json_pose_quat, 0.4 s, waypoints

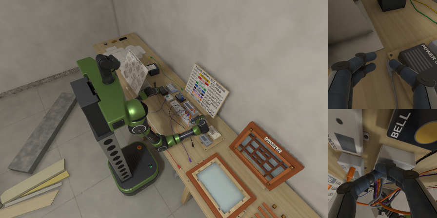R 592 -189 64, -2 65 -76, -93 -30 -23, 0, tips 0 -8 143, 12 -4 142, -12 12 146. L 483 310 71, 26 73 -63, 90 -42 -11, 22, tips 0 21 145, 12 -19 147, -12 -19 147. Base. Camera -102 -810 1360, 33 52 -79, 85 -53 0
{"right": {"position": [0.592, -0.189, 0.064], "rotation": [0.280, -0.781, 0.520, 0.201], "gripper": 0.000, "thumb": [0.000, -0.008, 0.143], "index": [0.012, -0.004, 0.142], "middle": [-0.012, 0.012, 0.146]}, "left": {"position": [0.483, 0.310, 0.071], "rotation": [0.272, -0.774, -0.465, -0.332], "gripper": 0.022, "thumb": [0.000, 0.021, 0.145], "index": [0.012, -0.019, 0.147], "middle": [-0.012, -0.019, 0.147]}, "base": [0.000, 0.000, 0.000]}

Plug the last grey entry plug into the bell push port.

{"right": {"position": [0.592, -0.190, 0.066], "rotation": [0.278, -0.782, 0.521, 0.200], "thumb": [0.000, 0.011, 0.133], "index": [0.012, -0.011, 0.138], "middle": [-0.012, -0.008, 0.138]}, "left": {"position": [0.483, 0.310, 0.072], "gripper": 0.023, "thumb": [0.000, 0.021, 0.146]}}
